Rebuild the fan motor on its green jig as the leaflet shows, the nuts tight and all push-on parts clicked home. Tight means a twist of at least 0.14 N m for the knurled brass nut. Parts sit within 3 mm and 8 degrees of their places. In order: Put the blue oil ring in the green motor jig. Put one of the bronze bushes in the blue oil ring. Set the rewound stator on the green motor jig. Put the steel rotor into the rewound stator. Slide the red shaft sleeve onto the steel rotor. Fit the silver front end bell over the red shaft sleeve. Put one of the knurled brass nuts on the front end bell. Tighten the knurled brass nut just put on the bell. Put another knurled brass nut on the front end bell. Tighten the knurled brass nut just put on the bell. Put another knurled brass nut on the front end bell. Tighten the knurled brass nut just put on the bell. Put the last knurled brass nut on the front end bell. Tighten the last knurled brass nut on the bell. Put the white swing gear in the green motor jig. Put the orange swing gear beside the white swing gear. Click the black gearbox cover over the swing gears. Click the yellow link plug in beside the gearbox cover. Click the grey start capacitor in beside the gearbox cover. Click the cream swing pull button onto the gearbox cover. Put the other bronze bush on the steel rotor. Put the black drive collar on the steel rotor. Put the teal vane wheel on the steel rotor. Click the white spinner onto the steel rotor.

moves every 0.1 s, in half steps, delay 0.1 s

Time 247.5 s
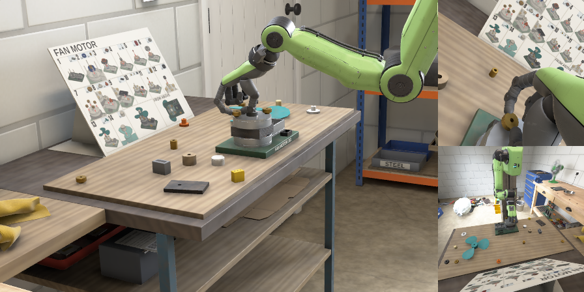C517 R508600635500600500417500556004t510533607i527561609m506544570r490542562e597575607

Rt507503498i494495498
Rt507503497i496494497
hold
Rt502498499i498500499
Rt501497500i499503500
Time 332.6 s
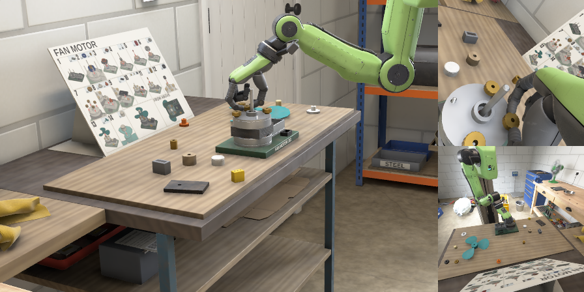C517 R514600647500600500400500490005t512533608i523561609m506544570r490542562e604581655

Rt507503498
hold
Rt503499499i499500499
Rt502498499i499503499
Rt502497499i500504499
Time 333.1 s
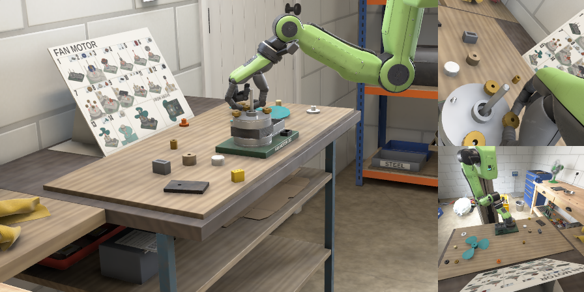C517 R514600647500600500400500490009t518529607i518563608m507544570r490542562e604581655

Rt498498500i503503500
Rt492500500i508500500
Rt487502500i511497500
Rt488503500i509496500
Rt494504500i504495500
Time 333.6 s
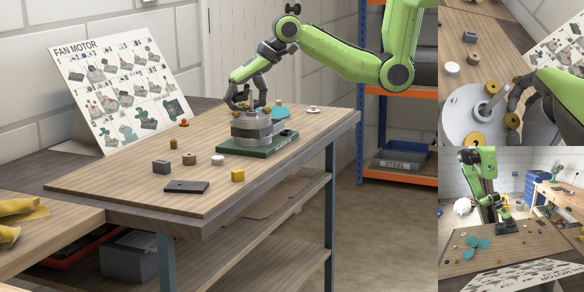C517 R514600647500600500400500490010t509529607i527564608m506544570r490542562e604581655

Rt500506499i499493499
Rt504507499i496492498
Rt506506499i496494498
Rt505504499
Rt505503499i496496498
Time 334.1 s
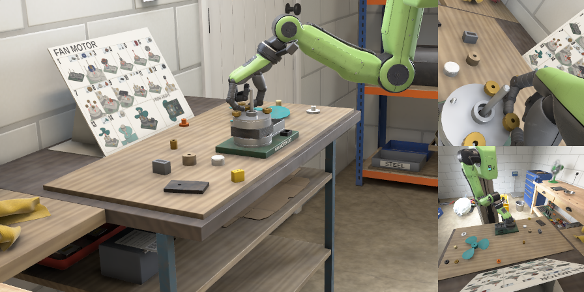C517 R514600647500600500400500490002t507534607i528559608m506544570r490542562e604581655

Rt506502499i496496498
Rt507502498i495497497
Rt508503498i495497498
Rt508503498i494496498
Rt508503498
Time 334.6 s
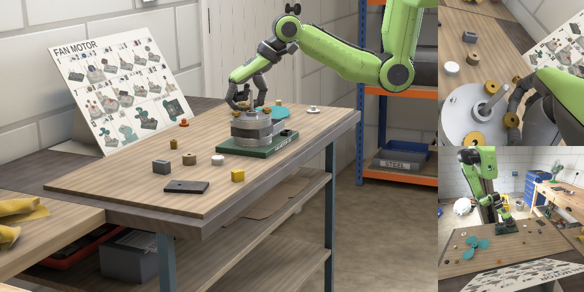C517 R514600647500600500400500490005t512533608i522562609m506544570r490542562e604581655

Rt507504497
Rt505499499i499499499
Rt503498499i499502499
Rt502497499i499504499
Rt499498499i500503499
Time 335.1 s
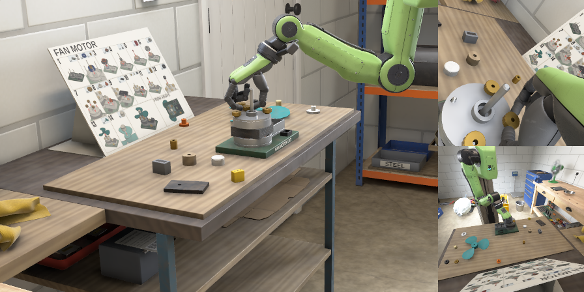C517 R514600647500600500400500490010t519529607i518564609m506544570r490542562e604581655

Rt494499500i506501500
Rt489501500i511498500
Rt487503500i511496500
Rt491504500i506495500
Rt498505500i501494499
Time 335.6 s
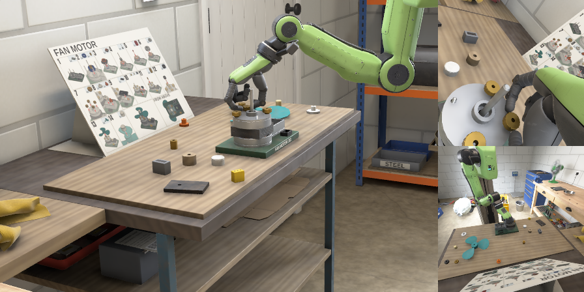C517 R514600647500600500400500490009t506530607i529563608m506544570r490542562e604581655

Rt504507499i497493498
Rt506507499i496493498
Rt505504499
Rt505503499i496496499
Rt505503498
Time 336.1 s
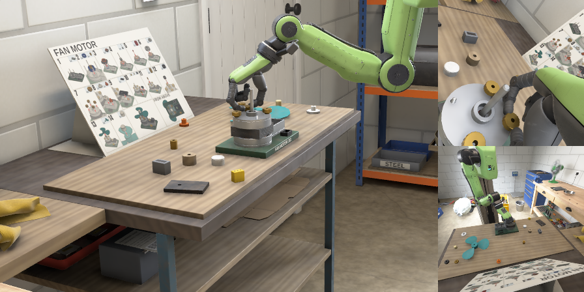C517 R514600647500600500400500490002t508534607i528558608m506544570r490542562e604581655

Rt506503498i495497497
Rt507503498i494497497
Rt508503498i494497497
Rt508503498i495495498
Rt507504498
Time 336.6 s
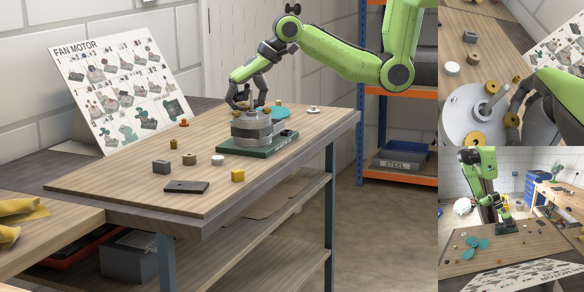C517 R514600647500600500400500490006t513532608i520562609m506544570r490542562e604581655

Rt506504497i499494498
Rt503499499i499501499
Rt502497499i499504499
hold
Rt497498500i504502500
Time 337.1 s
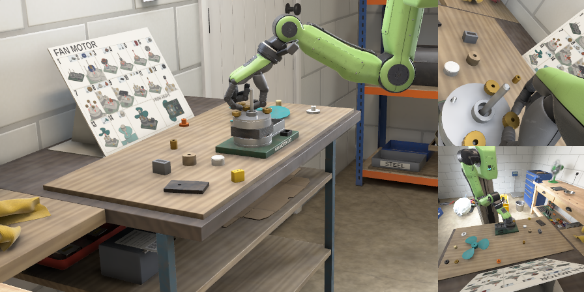C517 R514600647500600500400500490012t519528607i517565608m506544570r490542562e604581655

Rt491500500i509499500
Rt487502500i512496500
Rt489504500i508495500
Rt496505500i503495500
Rt502506499i498494499
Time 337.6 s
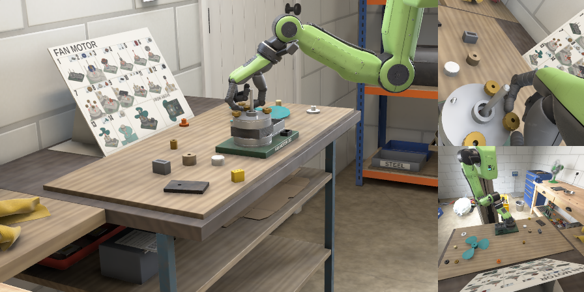C517 R514600647500600500400500490008t505530607i530562608m506544570r490542562e604581655

Rt505507499i496493498
Rt505505499
Ri496496498
Rt505503499
Rt506503498i495496498
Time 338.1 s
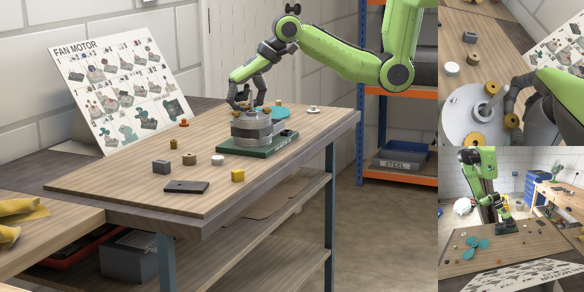C517 R514600647500600500400500490003t508534607i527559608m506544570r490542562e604581655

Rt507503498i495497498
Rt508503498i495497498
Rt508503497i495496497
Rt507503497i496495497
hold
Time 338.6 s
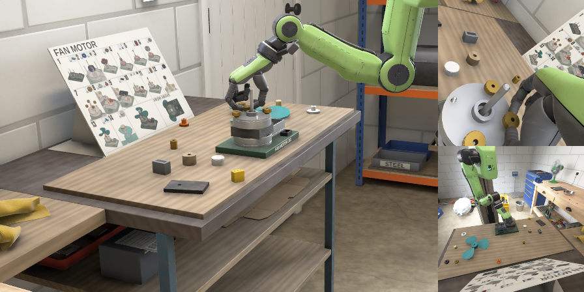C517 R514600647500600500400500490007t516532608i520562609m506544570r490542562e604581655

Rt503499500i499499500
Rt502498500i500503500
Rt502497499i500504499
Rt498498499i501503499
Rt492499500i506501500
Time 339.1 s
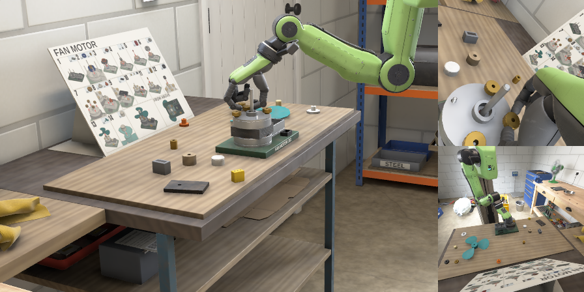C517 R514600647500600500400500490012t519528607i518566608m506544570r490542562e604581655

Rt488501500i511497500
Rt488503500i511495500
Rt493504500i506495500
Rt499506499i500494499
Rt504507499i496493498
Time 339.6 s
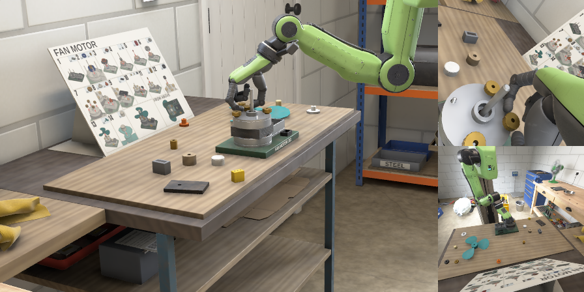C517 R514600647500600500400500490005t505532607i530560608m506544570r490542562e604581655

Rt505507499i496493498
Rt505504499i496495498
Rt505503499i496496498
Rt506503498i495497498
Rt507503498i495497498
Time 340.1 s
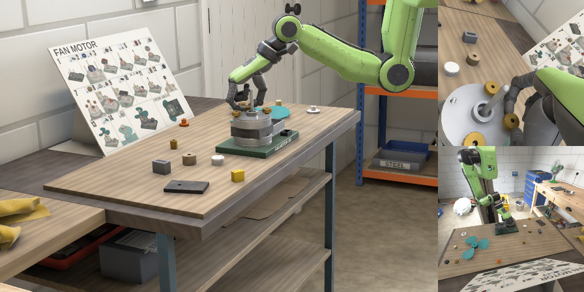C517 R514600647500600500400500490004t508533607i526559609m506544570r490542562e604581655

Rt508503498i495497498
Rt508503498i495496498
Rt508503498i496495498
hold
Rt506504497i499494497
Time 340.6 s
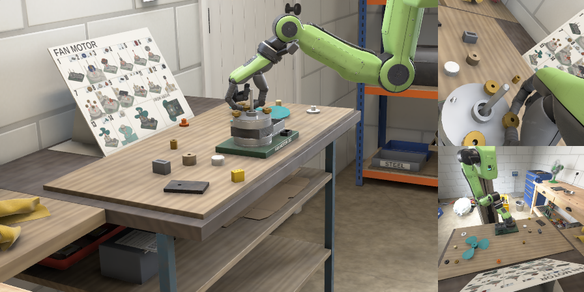C517 R514600647500600500400500490007t516531608i519562609m506544570r490542562e604581655

Rt504498499i499501499
Rt503497499i499504499
Rt500497499
Rt495499500i504502500
Rt489501500i509499500
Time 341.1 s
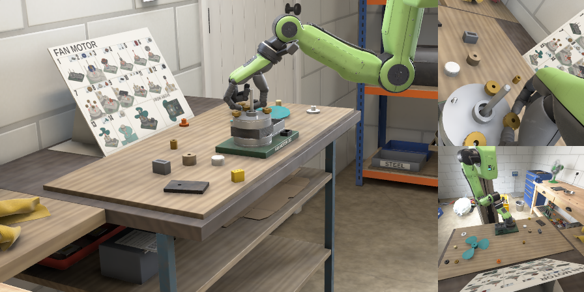C517 R514600646500600500400500490012t519528607i518566608m506544570r490542562e604581655

Rt487503500i512496500
Rt491503500i508495500
Rt497505500i502494500
Rt503506499i498493498
Rt505507499i496493498
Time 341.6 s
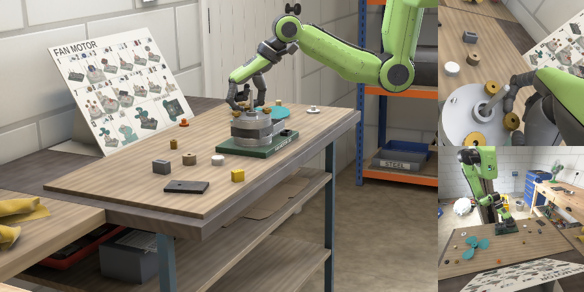C517 R514600647500600500400500490003t506533607i529559608m506544570r490542562e604581655

Rt505505499
Rt504503499i496496498
Rt505503499
Rt506502498i495497497
Rt507503498i494497497
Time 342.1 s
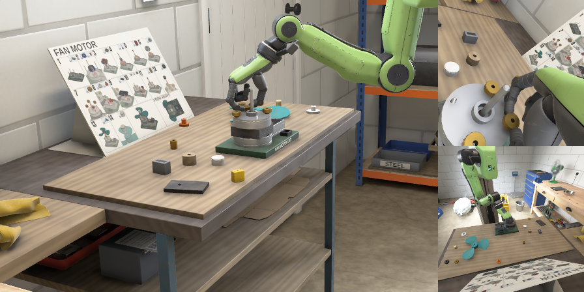C517 R514600647500600500400500490004t509533608i526559609m506544570r490542562e604581655

Rt508503498i494497498
Rt508503498i495495498
Rt507503498
hold
Rt503499499i499500499
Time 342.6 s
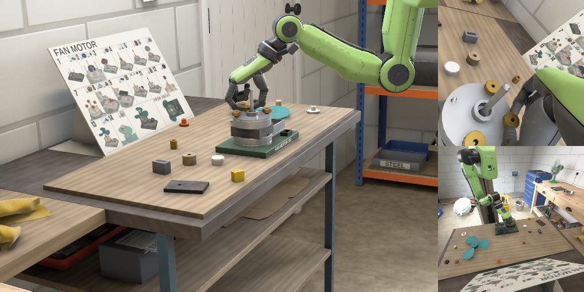C517 R514600647500600500400500490008t517531608i519562609m506544570r490542562e604581655

Rt502498499i499503499
Rt502497499i499504499
Rt497498499i502503499
Rt492500500i508500500
Rt487502500i511497500
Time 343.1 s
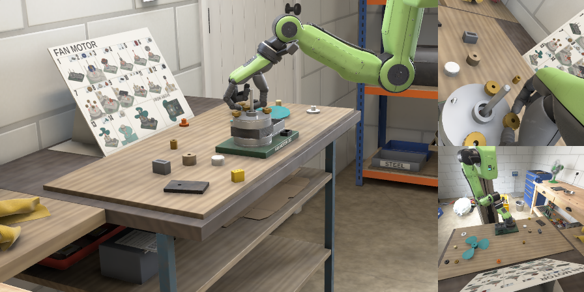C517 R514600646500600500400500490013t515528607i521566608m506544570r490542562e604581655

Rt489503500i510496500
Rt494504500i504495500
Rt500506499i499494499
Rt504508499i496492498
Rt505506499
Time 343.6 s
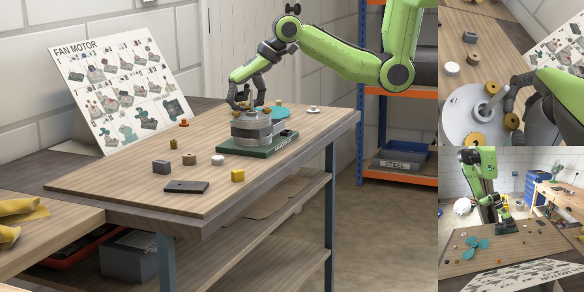C517 R514600647500600500400500490004t506533607i529559608m506544570r490542562e604581655

Rt505504499i497495498
Rt505503499i496496498
Rt506502499i495496498
Rt507502498i494497498
Rt508503498i494497498
Rt509503498i495496498
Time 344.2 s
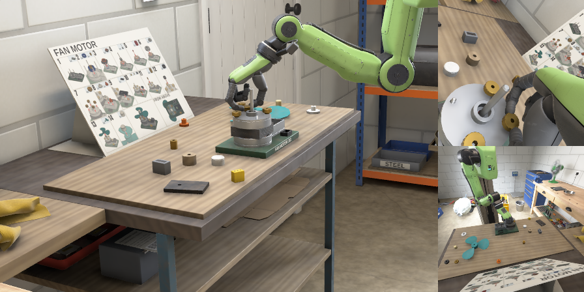C517 R514600647500600500400500490005t510533608i524561609m506544570r490542562e604581655

Rt508503498i496495498
Rt507504498
Rt504499499i499499499
Rt503498499i499502499
Rt502497499i499504499
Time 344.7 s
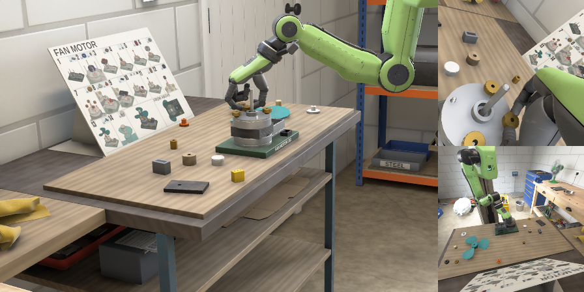C517 R514600647500600500400500490009t518530608i518563609m506544570r490542562e604581655

Rt500498499i501503499
Rt494499500i506501500
Rt488501500i510498500
Rt487503500i511496500
Rt492504500i507495500
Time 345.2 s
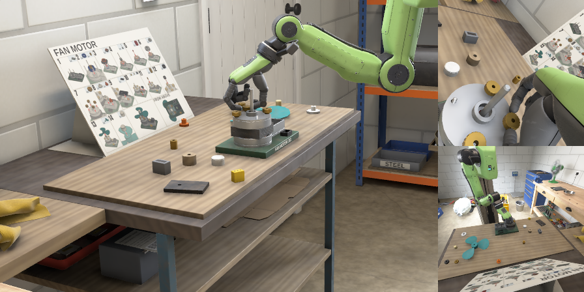C517 R514600647500600500400500490012t513528607i524565608m506544570r490542562e604581655

Rt498505500i501494500
Rt504507499i497493499
Rt505507499i496493498
Rt505504499i496495498
Ri496496498
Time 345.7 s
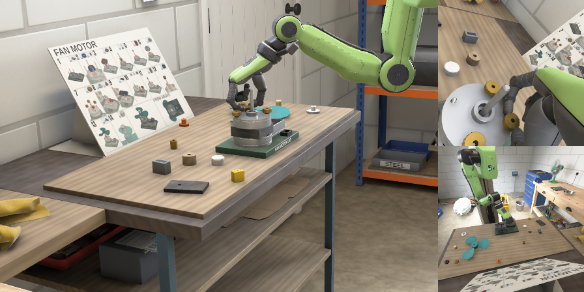C517 R514600647500600500400500490002t507534607i529558608m506544570r490542562e604581655

Rt505503499i495496498
Rt506503498i495497497
Rt508503498i495497497
Rt508503497i495496497
Rt508503498i496495498
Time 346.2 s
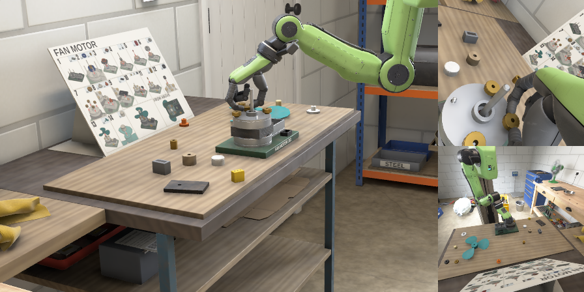C517 R514600647500600500400500490005t511533608i524561609m506544570r490542562e604581655

Rt507504498i497494498
hold
Rt503499499i499501499
Rt502497499i499504499
hold
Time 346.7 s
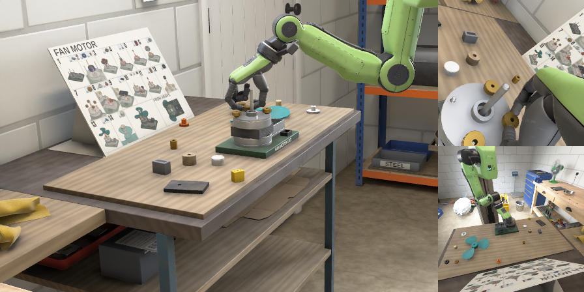C517 R514600647500600500400500490009t518530608i518563609m506544570r490542562e604581655

Rt497498500i504502500
Rt491500500i509499500
Rt487502500i512496500
Rt489504500i508495500
Rt495505500i503495500
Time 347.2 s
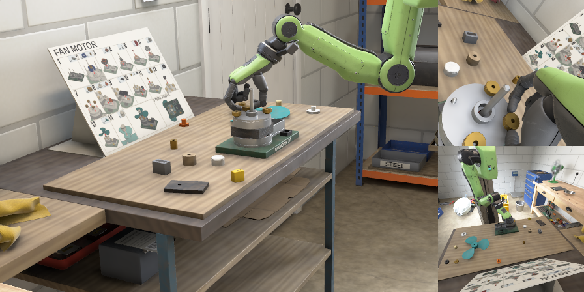C517 R514600647500600500400500490011t510528607i526564608m506544570r490542562e604581655

Rt502506499i498494499
Rt505507499i496493498
Rt505505499
Rt504504499i496496498
Rt505503499
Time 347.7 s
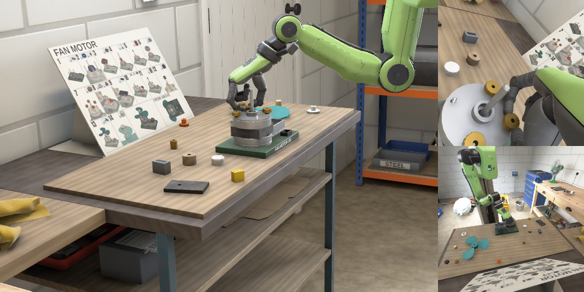C517 R514600647500600500400500490002t507534607i528558608m506544570r490542562e604581655

Rt506502498i495497497
Rt507502498i495497497
Rt508503498i495497498
Rt508503498i495495498
Rt507503498i496495498
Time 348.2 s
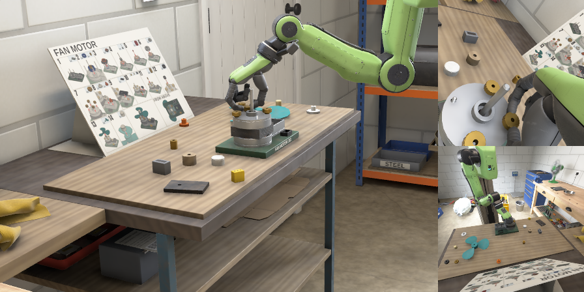C517 R514600647500600500400500490006t513532608i522562609m506544570r490542562e604581655

Rt506504497
Rt503499499i499500499
Rt502498499i499503499
Rt501497499i499504499
Rt498498500i501503500
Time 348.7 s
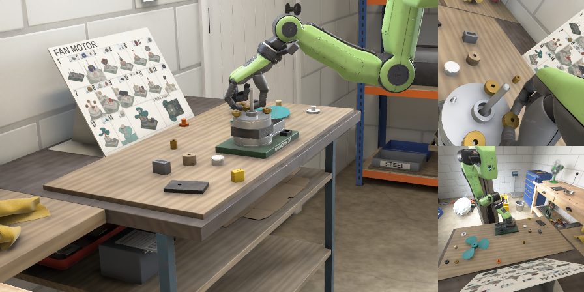C517 R514600647500600500400500490010t519529607i518564608m506544570r490542562e604581655

Rt493500500i507501500
Rt488502500i511497500
Rt488503500i511495500
Rt493504500i505495500
Rt500505499i500494499
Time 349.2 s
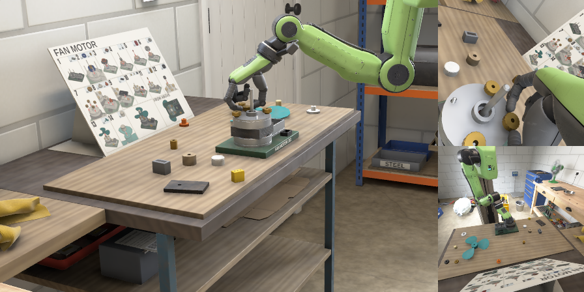C517 R514600647500600500400500490009t508529607i528563608m506544570r490542562e604581655

Rt504507499i496493498
Rt505507499i496493498
Rt504504499i496495498
Rt505503499i496496498
Rt506503498i495496497
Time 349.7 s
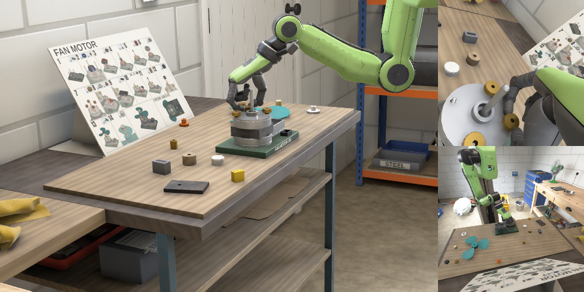C517 R514600647500600500400500490003t508534607i528559609m506544570r490542562e604581655

Rt507503498i495496497
Rt508503498i495496498
Rt508503497i495496497
Rt507503497i495495497
Rt507504497
